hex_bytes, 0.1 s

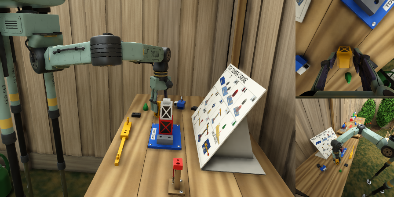R 61 384 1046, 0 100 0, -86 0 -50, 49. Base. Camera 1173, 0 31 95, 100 -1 0

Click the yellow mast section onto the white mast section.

7FD801804800800800C61800800800
